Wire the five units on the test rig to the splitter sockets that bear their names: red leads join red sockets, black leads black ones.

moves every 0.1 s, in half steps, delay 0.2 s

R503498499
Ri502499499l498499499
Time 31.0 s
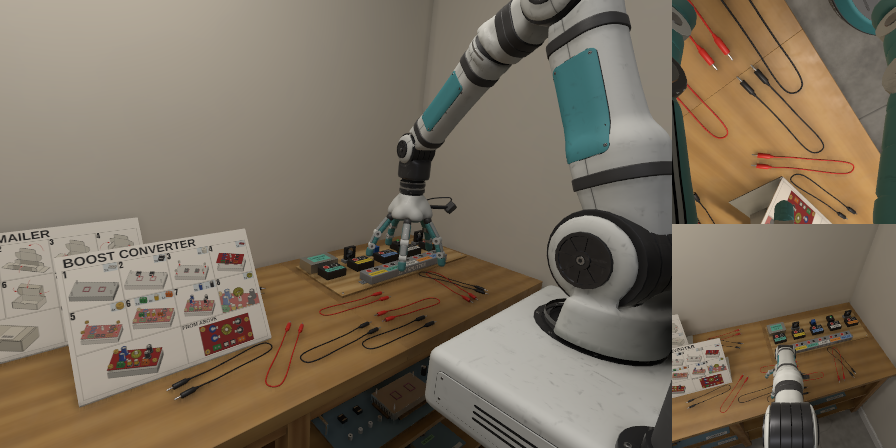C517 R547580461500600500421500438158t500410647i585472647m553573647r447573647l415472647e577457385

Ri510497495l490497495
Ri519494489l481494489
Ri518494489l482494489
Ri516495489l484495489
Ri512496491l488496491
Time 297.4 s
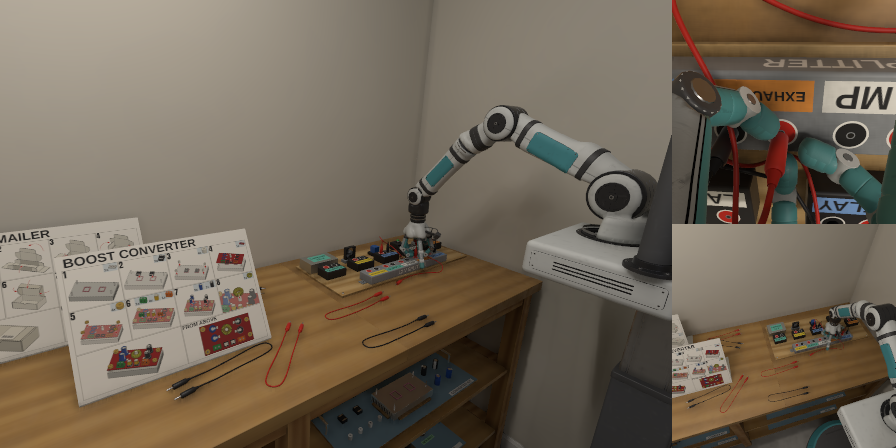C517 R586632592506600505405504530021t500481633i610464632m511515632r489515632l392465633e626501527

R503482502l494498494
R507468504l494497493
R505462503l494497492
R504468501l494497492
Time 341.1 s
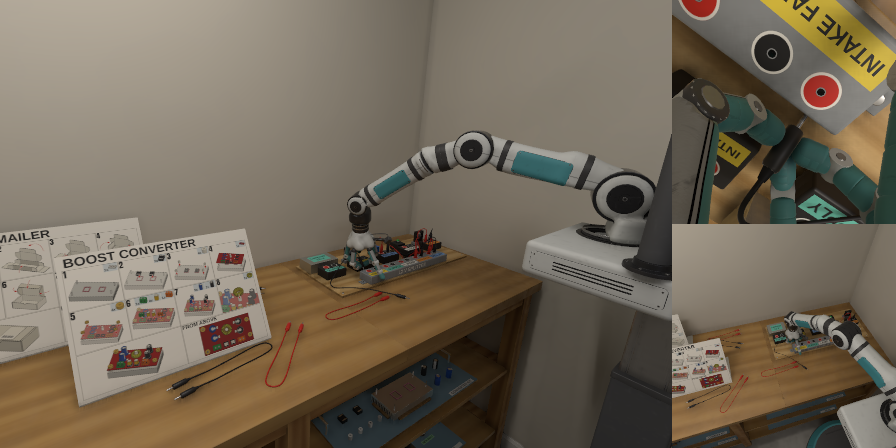C517 R530633561509598515406514467011t500487632i605466636m507512632r491510632l398467638e599519507

R504476498m499498499
R508468503
R516462508500502500500
R540452523501506503500
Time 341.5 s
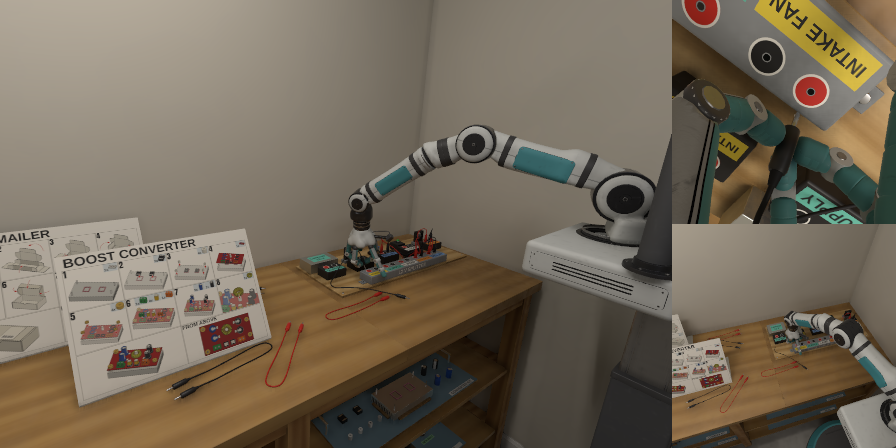C517 R530629560510598515406514467010t500487632i605466636m508511632r492510631l398467638e599515506

R565446539504508505500
R589450553504510508500
R600462559504512508500
R606474565504514508500
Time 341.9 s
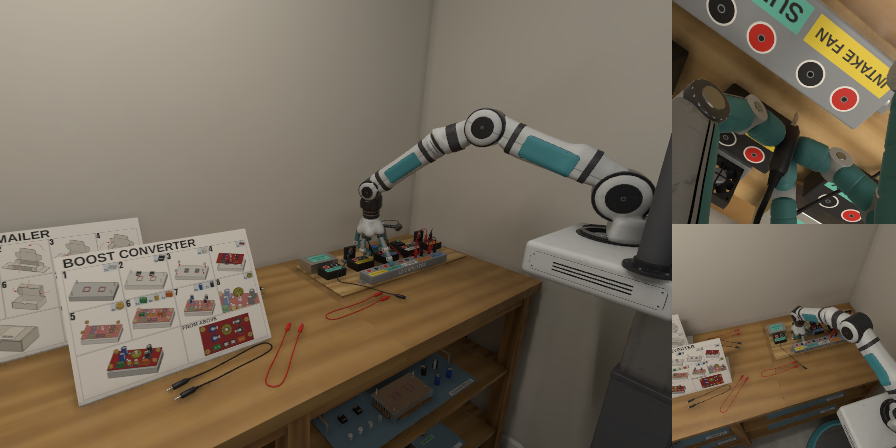C517 R540620566508598516405512472010t500487632i605466636m507511632r492510631l398467638e605504507

R606482565505514506500
R604488564505512506500
R596494558504512508500
R573510542504508505500
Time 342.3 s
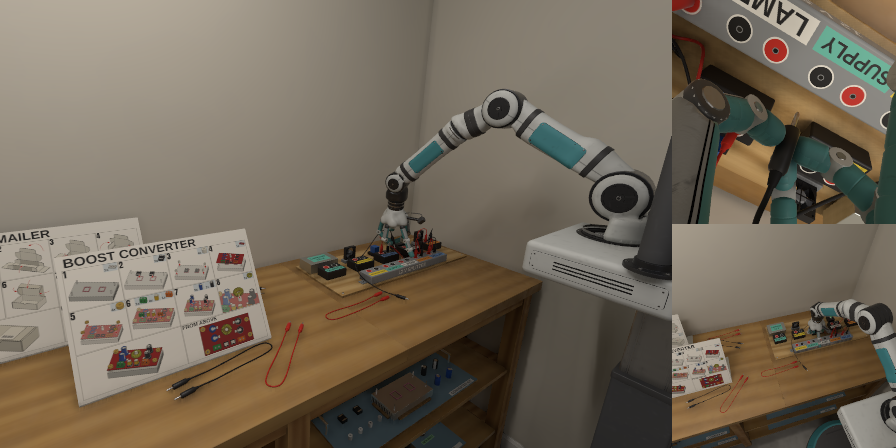C517 R562615580504598519402507482010t500487632i605466636m507511632r492510631l398467638e617492512

R548528525503506502500
R524542511
R508548503
R500538500
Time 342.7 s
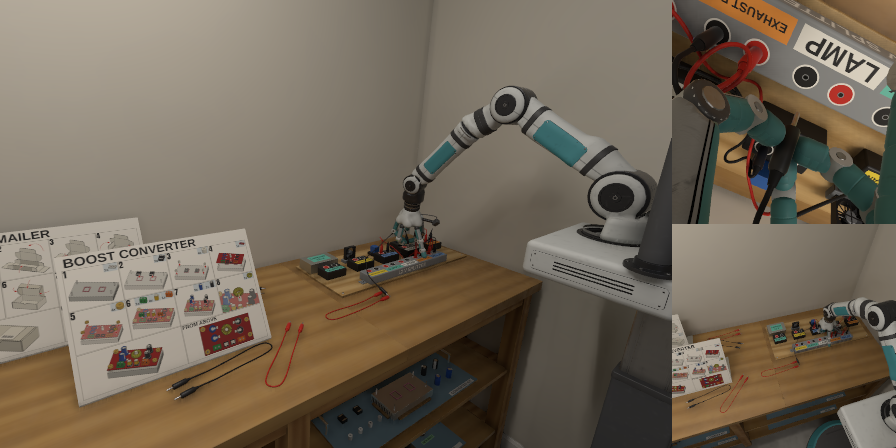C517 R575618589501598521401504487010t500487632i605466636m507511632r492510631l398467638e625489517

R501526498
R503510499
hold
hold
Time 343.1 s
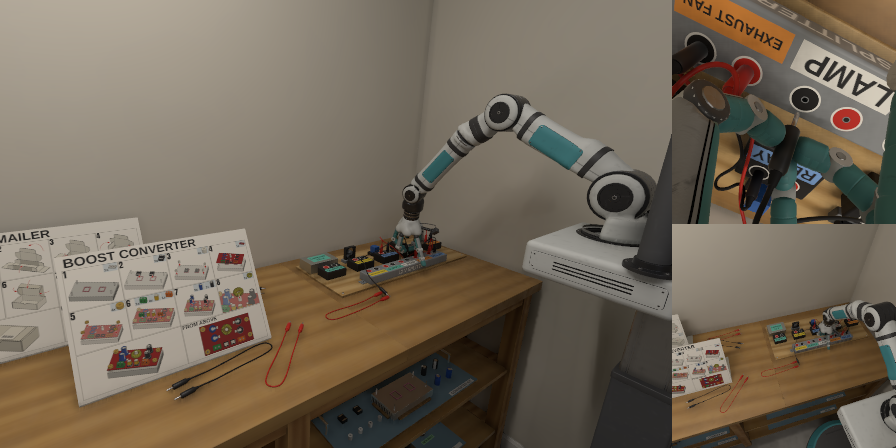C517 R575626589501598521401504487010t500487632i605466636m507511632r492510631l398467638e623494520

R501502498499500497500
R498508499502500494500
R497512498501502491500
R498512496501502491500
R499512497
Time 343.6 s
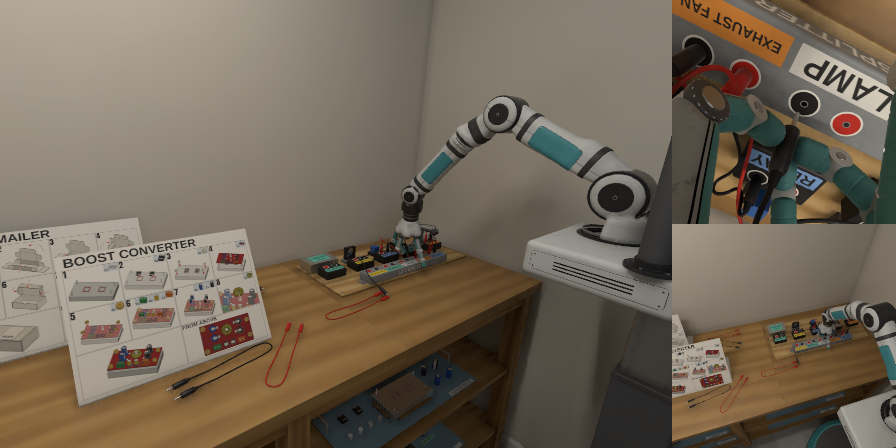C517 R575627589503598521401506487010t500487632i605466636m507511632r492510631l398467638e622495520

R504510498501500498500
R505506496
R505504496
hold
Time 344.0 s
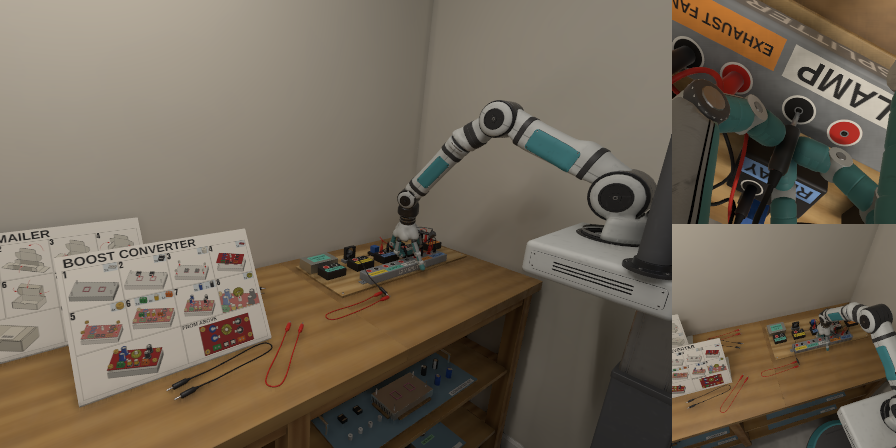C517 R575630588508597522401511488010t500487632i605466636m507511632r492510631l398467638e620498520

R505500496
R507498493494500501500
R507498493491500503500
R509498494487500505500
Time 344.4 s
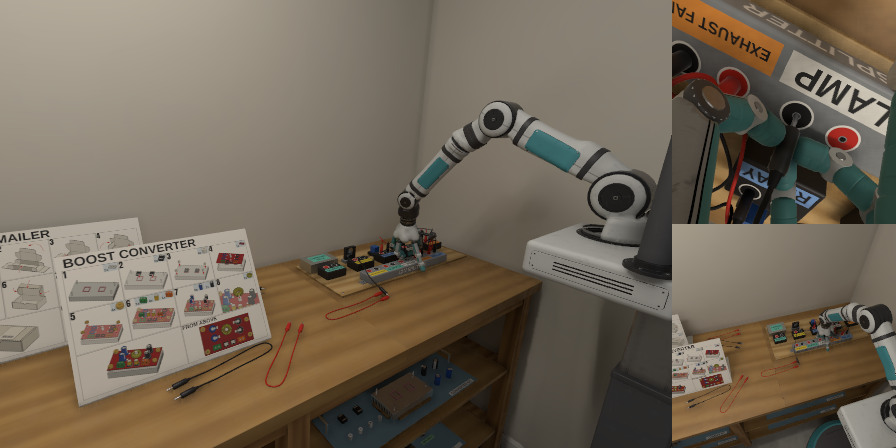C517 R575631588508597522401511488010t500487632i605466636m507511632r492510631l398467638e619498520

R509500494484500506500
R508500496484500506500
R507500497487500505500
hold
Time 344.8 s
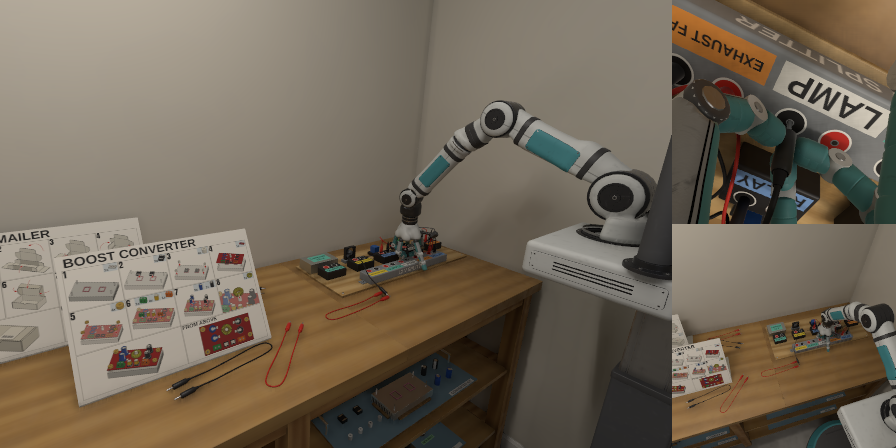C517 R576631586505599513401507487010t500487632i605466636m507511632r492510631l398467638e621498522

hold
R502498497
hold
hold
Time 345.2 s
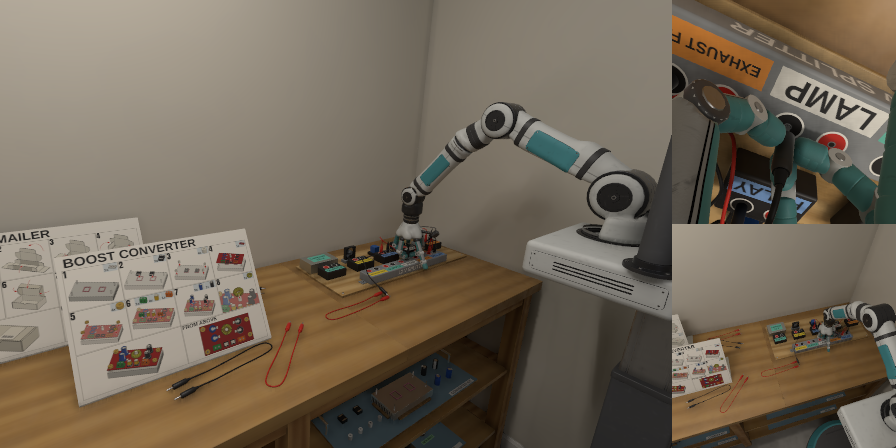C517 R576631586503600507401504487010t500487632i605466636m507511632r492510631l398467638e622499523

R504498501
Rt500504497m498496497r502497498
R504502501t500509493i501500499m496492494r505494495l502501501
R504504501t500512490i499500501m494490491r507491492l504501502
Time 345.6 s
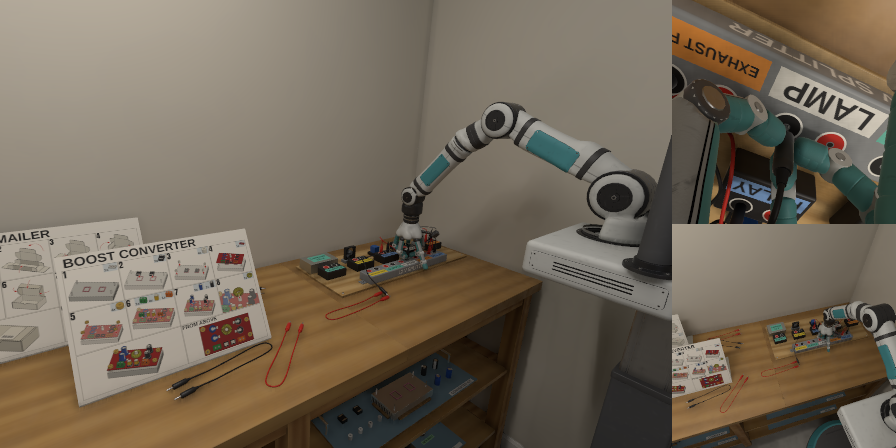C517 R576631586503600507401504487010t500487632i605466636m507511632r492510631l398467638e622499523

R506506499t500511491i498501502l506502504
R504506498i497501502l507502504
R503508499l507502504
R503508499
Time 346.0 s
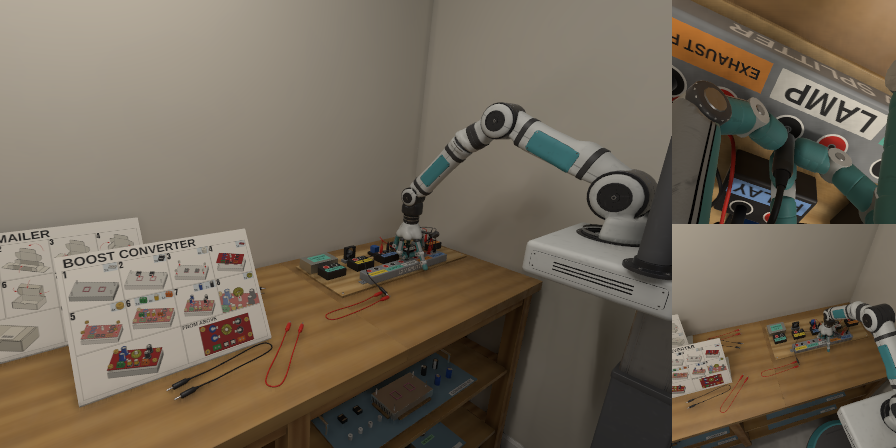C517 R577632586503600507401504487008t500489631i603467638m507511631r493509630l401468640e622500523

R504508501i501500499l505502502
hold
hold
R504500501t500509493i503499498m495491493r506494494l501501501
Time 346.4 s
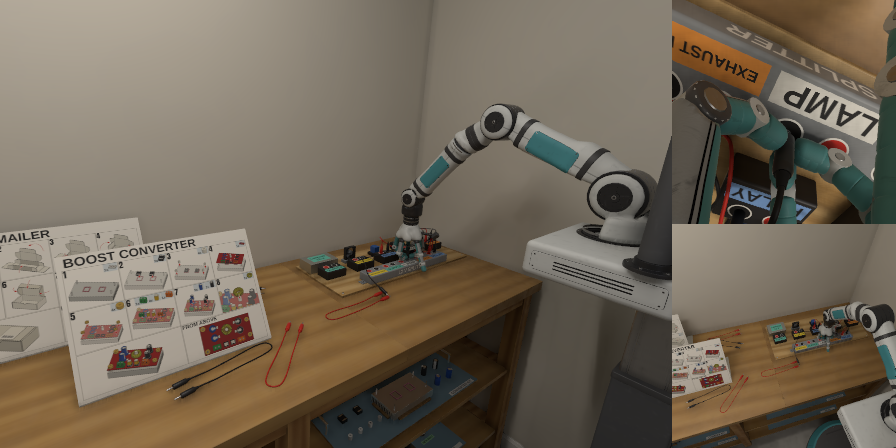C517 R576633586503600507401504487008t500489631i597469642m507511631r493509630l408470644e622500524

R504498501t500508495i504498497m496492495r505495496
Rt500504496i507497495m497494496r503497497l494498498
Rt500498499i512496491m501499499r500501500l487495492
Rt500494502m503502501r498504502l480493487
Rt500494502i513496489m504503501r497505502l484495488
Rt500495502r497505502l488496490
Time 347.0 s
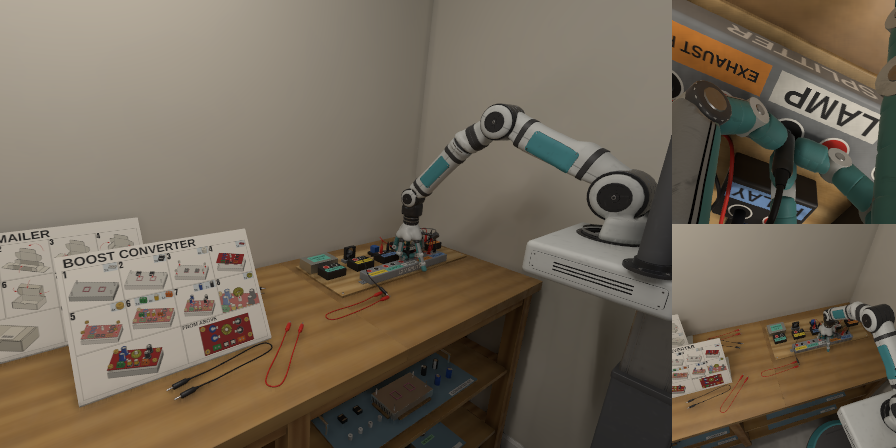C517 R576633586503600507401504487008t500488631i600468640m507511631r493509631l405469643e622500524

R501496498t500498501
R501484498r499501500l498499498
R499474497t500501500
R501480498i504499496m499500500r500499500
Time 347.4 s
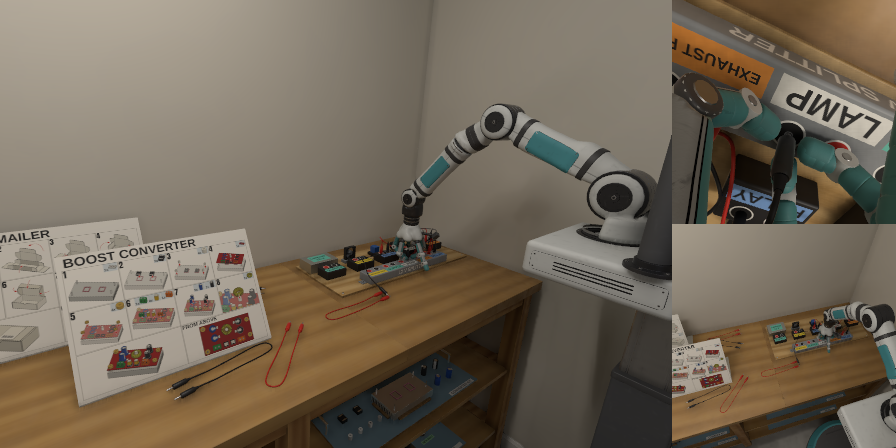C517 R577633586503600507401504487019t500482633i609465632m510514632r490514633l392465633e622500524

R501492498l496499496
hold
hold
Rt500502500i503499497m499499500r501499500
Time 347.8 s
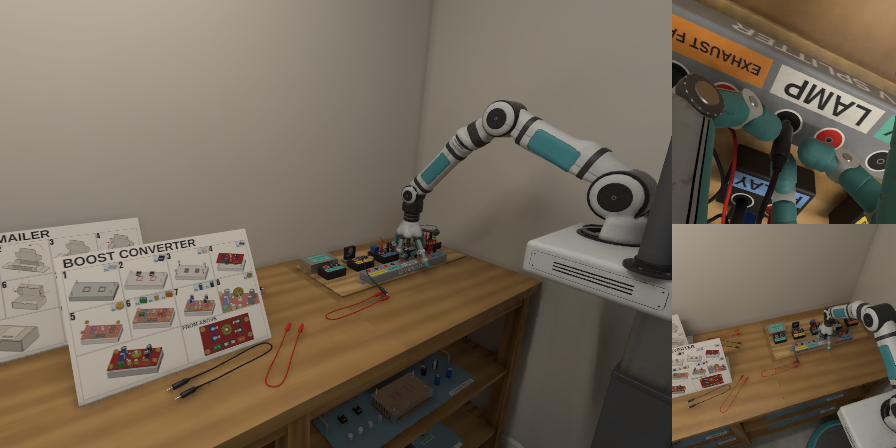C517 R576629586503600507401504487019t500483633i610464632m510514633r489514633l392465633e623498523

Rt500505500m497496500r503496500
Rt500505500
Rt500505500m497496500r503496500
Rt500500499m497496500r501500500
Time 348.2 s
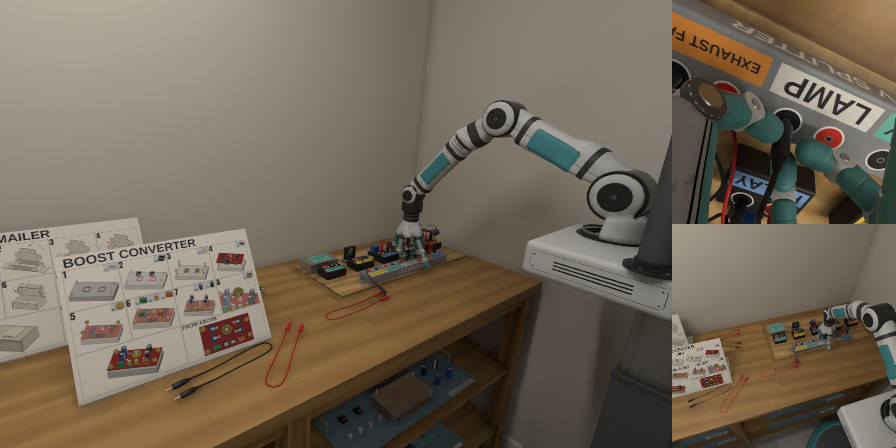C517 R576629586503600507401504487013t500486633i610464632m508512633r491512633l392465633e623498523

Rm497496500
Rt500503498i502499498m500499498r502498498
Rt500505498i500499500m500499498r502497498l498499498
Ri498500501l499500500
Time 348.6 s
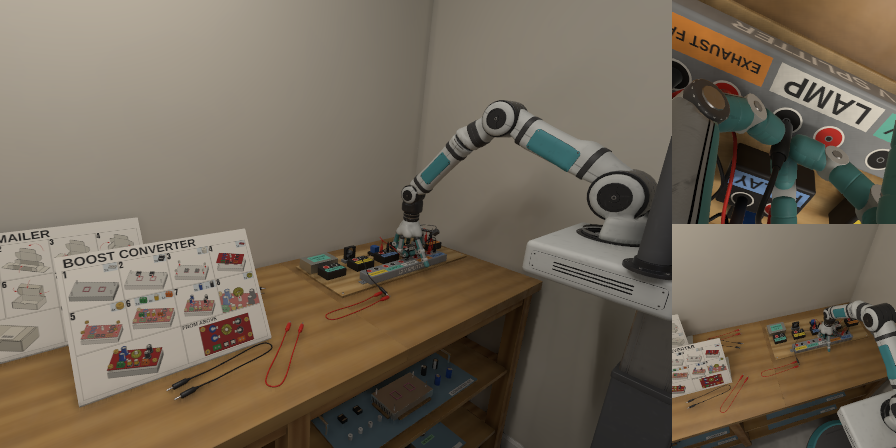C517 R576629586503600507401504487010t500486633i610464631m506509633r492511633l392465633e623498522

Ri497501502l501500500
Rl501500500
Ri495502504l503501502
Ri495502504l505502504
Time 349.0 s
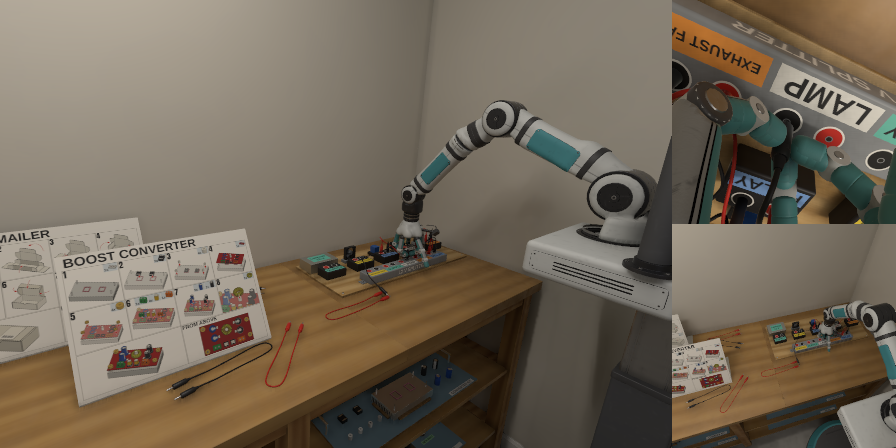C517 R576629586503600507401504487009t500489633i608465633m507510633r492511633l393465634e623498523

Rm498498498r502496497l504502503
Rt500507495i496501503m497495496r504494495l504502503
Rt500510492i495502504m495493494r506491493l505502504
R504500501t500511491i494502504m494492493r507490492l506502504
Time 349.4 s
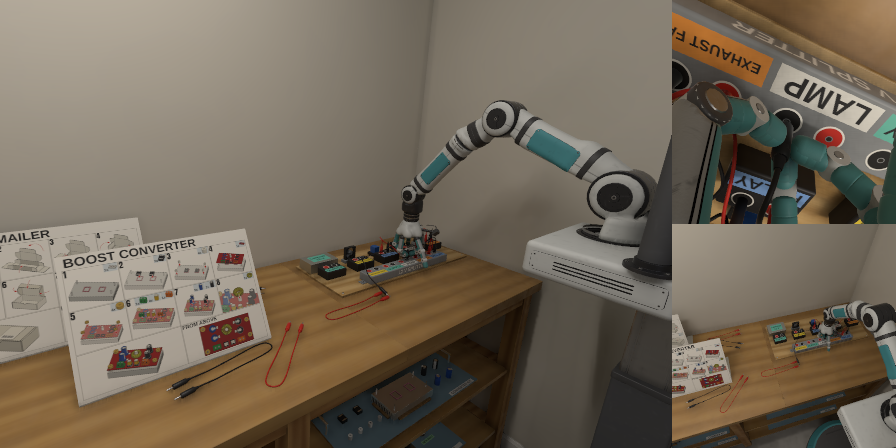C517 R576629586503600507401504487009t500489633i603467637m507509632r492511633l397467637e623498523

R504502501i494502504l507502504
R503502499t500509493i495501503m495493494r506492493l506502504
R503504499t500510492i495501503m494492493r506491492l506502503
R503506499t500512490i496501502m494491492r507490491l506502503
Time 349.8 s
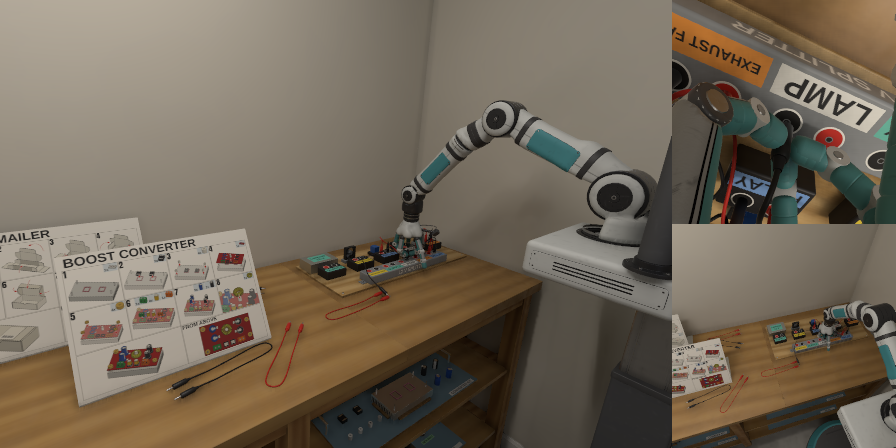C517 R576630586503600507401504487007t500489632i597469641m506509632r493510633l404469641e623498523

R503506499t500513489m493490491r508489490l503501502
R503506499t500513490i498501501l503501501
Ri498501501
Ri498501501
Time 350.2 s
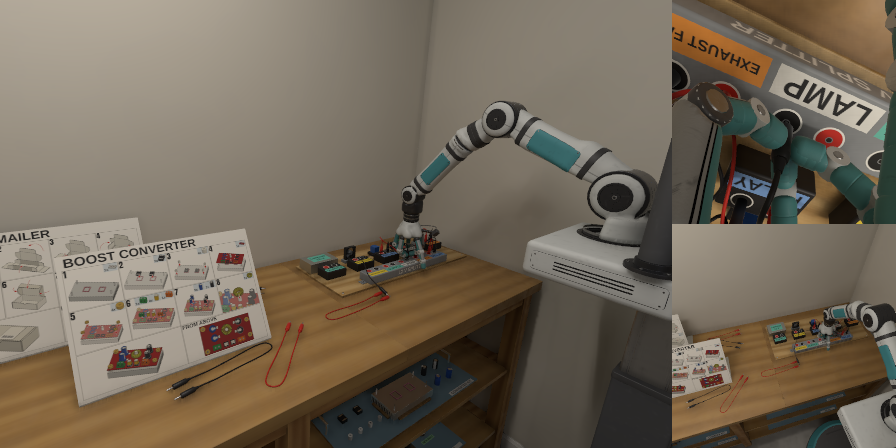C517 R576630586503600507401504487007t500490632i592470644m506509632r493510632l409471644e623498523

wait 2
R504502501
R504500501i499500500
Rt500508493i505499497m496494494r505493493l494498497
Rt500499497i513496492m501500498r500499497l487495493
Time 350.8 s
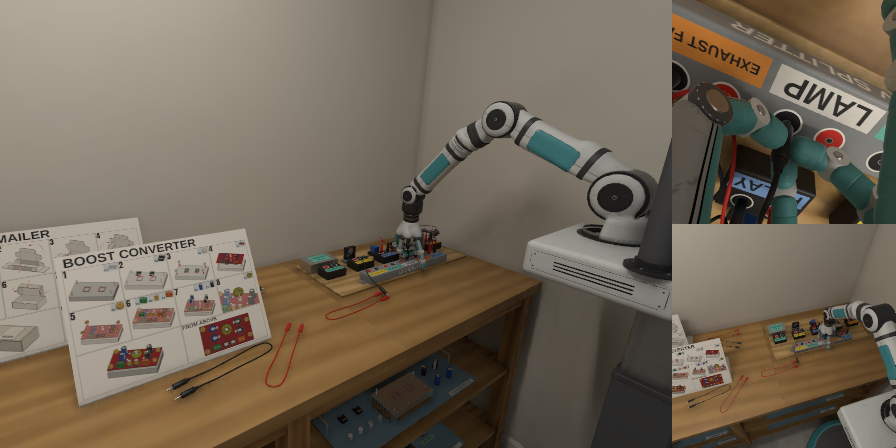C517 R576630586503600507401504487007t500490632i591471645m506509632r493510632l411471645e623499523

Rt500493500i519494488m504505500r497504500l482494489
Rt500492501m505506501r496505500
R503498499t500492502i512496491m504506502r496505501l488496491
Rt500497501m502503501l492497493
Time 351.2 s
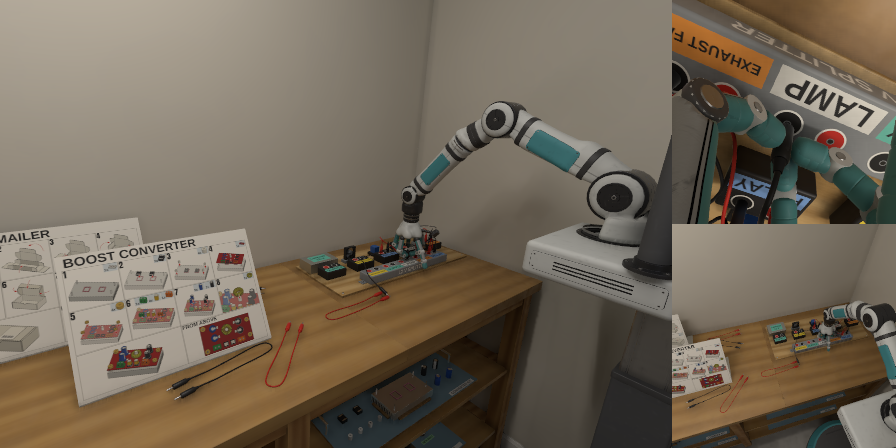C517 R576630586503600507401504487013t500486631i605466636m508511631r491512632l397467637e623499523

hold
R503496499t500501500r499501501
R503490499r500500501l497499497
R504482498
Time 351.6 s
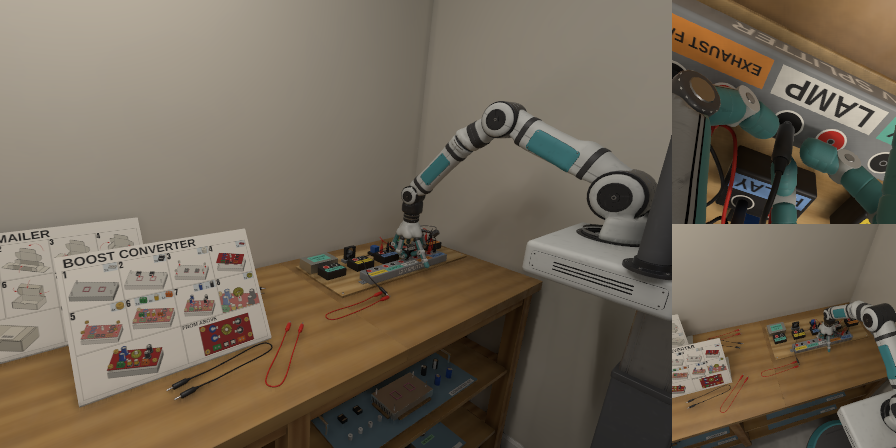C517 R576630586503600507401504487023t500481633i611464631m511515633r488516632l390464632e623499523

R504474498
R503472499r501499500
R502482501
hold
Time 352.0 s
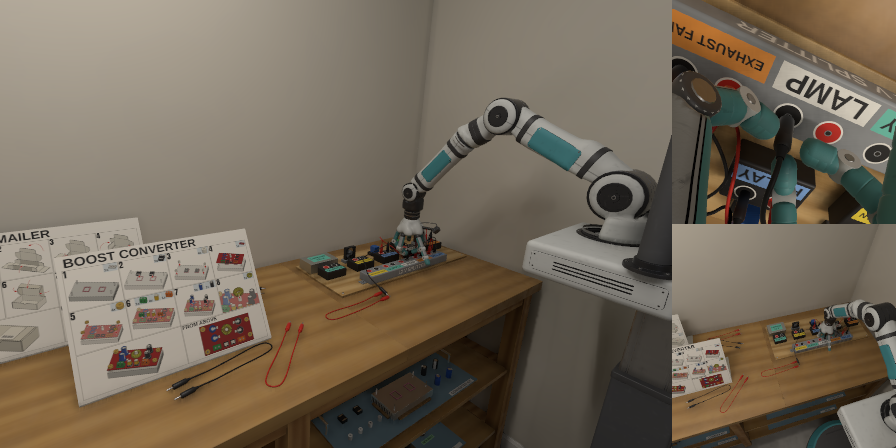C517 R577626586503600507401504487022t500481633i611464631m511515632r488516633l389464631e623496522

R503498499
hold
hold
hold
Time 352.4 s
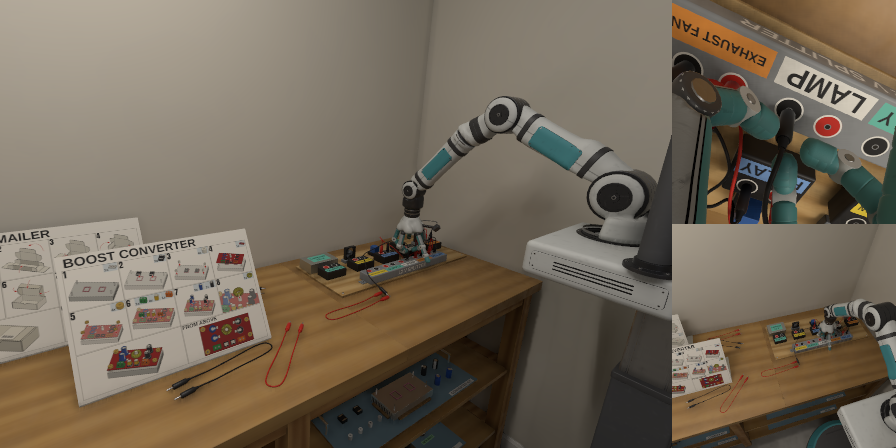C517 R577625586503600507401504487022t500481633i611464631m511515632r489515633l388463630e624495521

R502498501
R502498504t500502500m499499500r501498500l499500499
R502498504t500505500m497496500r503495500
Rt500505500
Rt500505500m497496500r503495500
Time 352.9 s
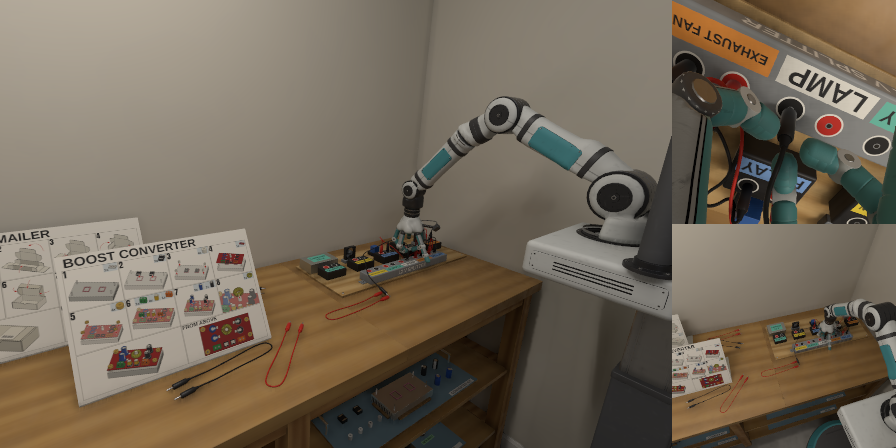C517 R577625586503600507401504487020t500482633i611464631m511515633r490514633l389464631e624495522

Rt500505500m497496500r503495499
Rt500505500m497496500r503495499
Rt500505500m497496500r504495500
Rt500505500m497496500r504495501
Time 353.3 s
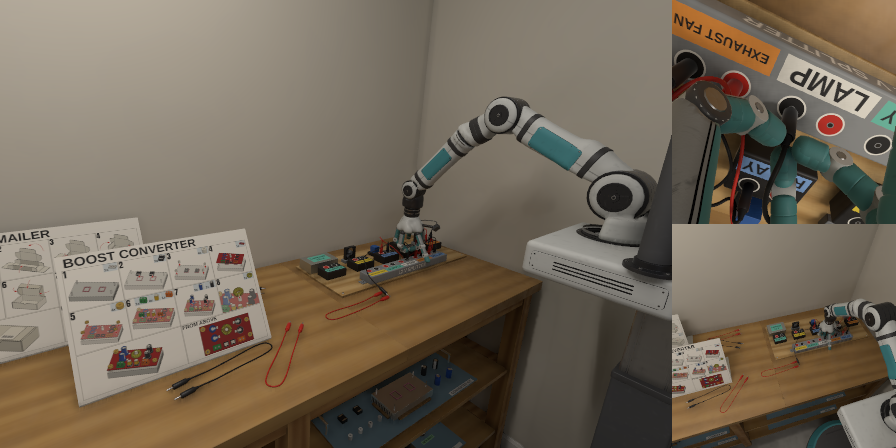C517 R577625586503600507401504487008t500489633i611464631m507510633r493509633l390464631e624496522

Rt500501499m499499499r502499499
Rt500507495i500500499m496495496r504495495l499500499
Rt500512490i497501502m493491491r507491490l502501502
Ri494502505l505502505
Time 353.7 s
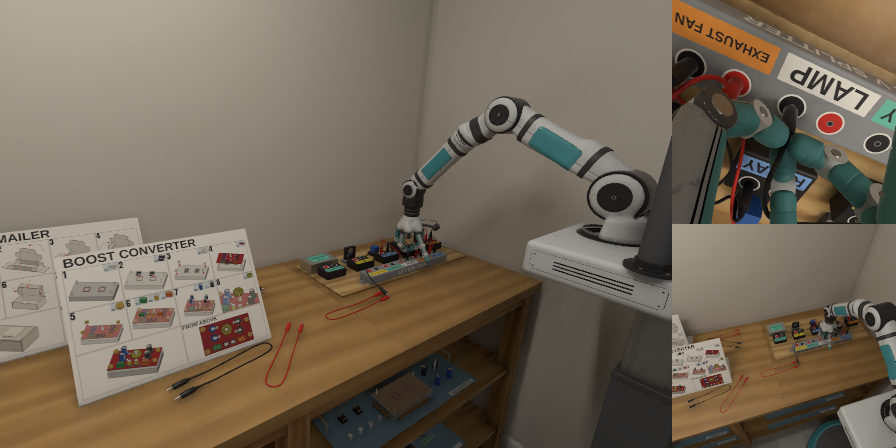C517 R576625586503600507401504487003t500491634i611464631m506508634r494507634l390464631e624495522

Rt500512490i494502505m493490491r508490490l507502505
R502502497t500513490i496501503m492490491l507502505
R503504495t500514489i498501502m492489490r509489489l506502505
R503510495t500515487m491488489r509488488l506502504
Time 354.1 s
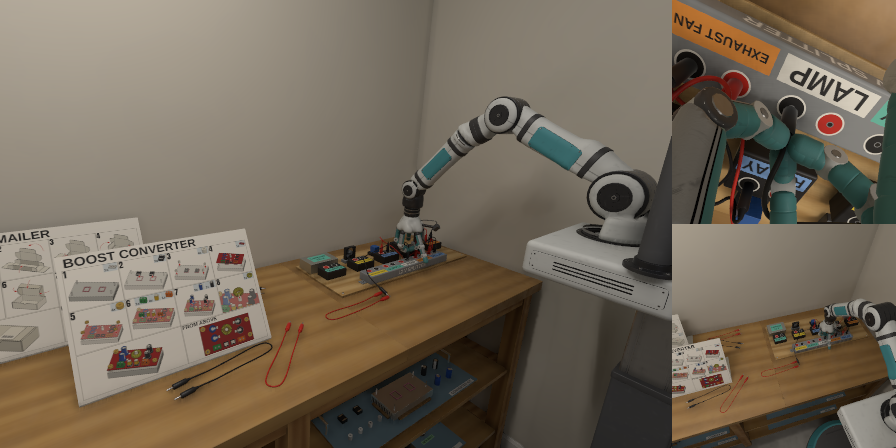C517 R576625586503600507401504487002t500492633i602467638m506508633r494507634l396466637e624496522

R504516498i499500500l506502504
R504522498l504501502
R505530496t500514488i498500501l504501502
R505534496i495501503l504501502
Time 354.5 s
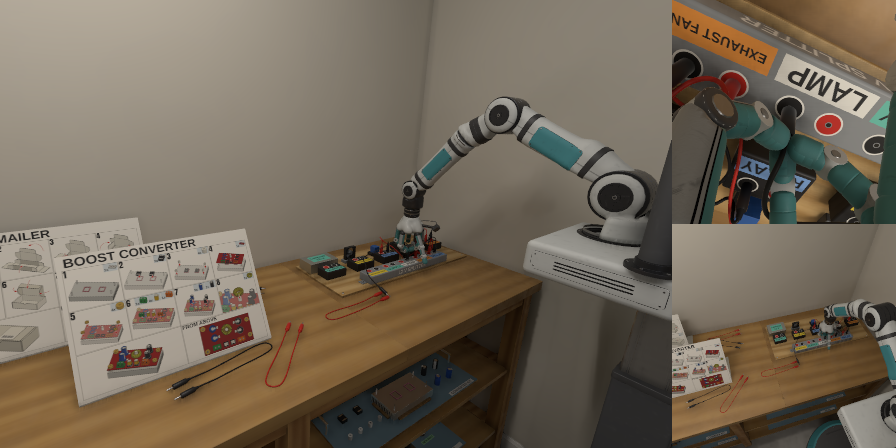C517 R576625586502600508401503487002t500492633i599468640m506508633r494507634l403468641e624496522

R505534496i494502503l504501502
R507534497
R507534497l503501501
Ri496501502l503501501
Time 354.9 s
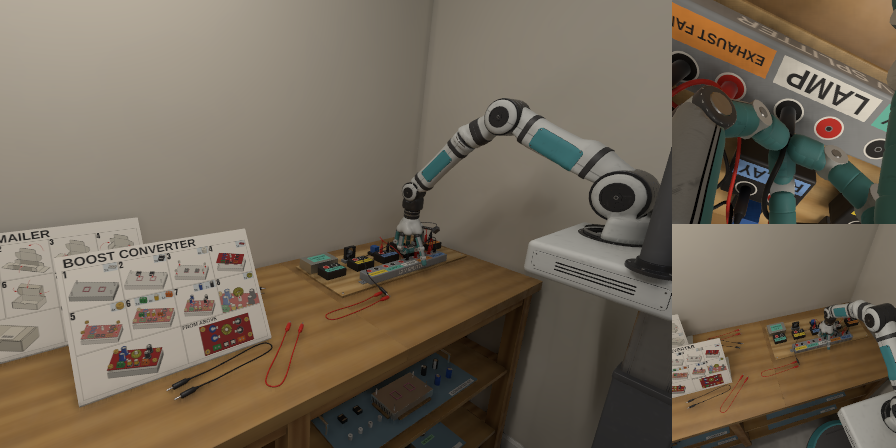C517 R576627586502600508401503487002t500491632i594469643m506508632r494506633l407470643e623497522

hold
R507530497
R507518497
R507504497i499501500m492489491r510489490
R504500498t500509492i505499497m495493493r506494492l494498497
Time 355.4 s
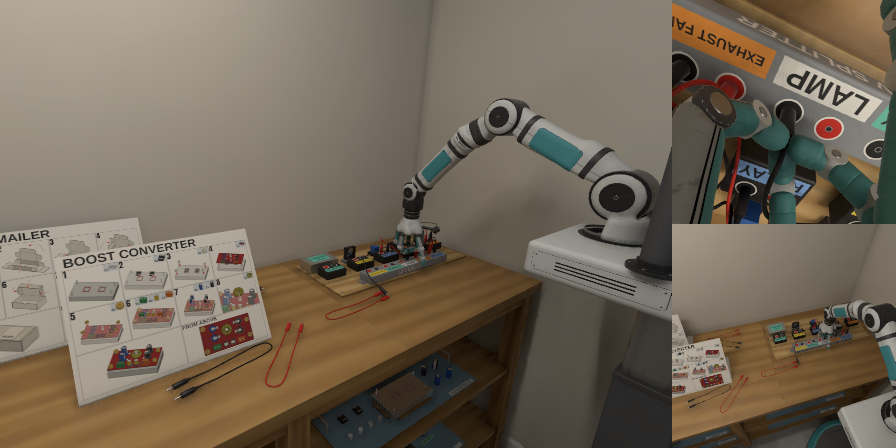C517 R576627586502600508401503487002t500491632i590470645m506508632r494506633l410471645e623497522

R501498498t500497497i513496492m501502497r500503497l487496492
R501494498t500489500i522493486m505507500r495509499l482494489
R501488498t500498500i517495489m500500501r500502500
R502482497t500497502i512496491m502502502r498503502l489497492
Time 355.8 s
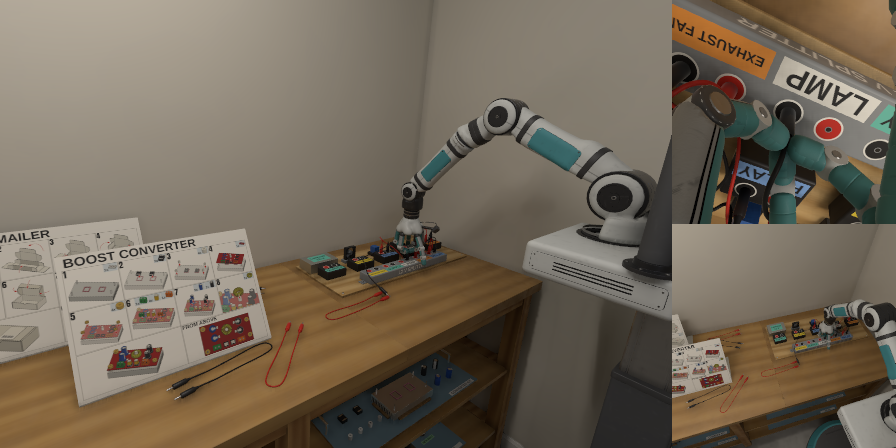C517 R576627586503600507401504487004t500490631i597469641m506508631r494507631l403468641e623497522

R504478498t500497501m502503501r498503501l494498494
R503468499t500492500m505506500r495506500
R502456501t500490500m506509500r494508500l497499497
R502450501t500489500m507509500r493510500
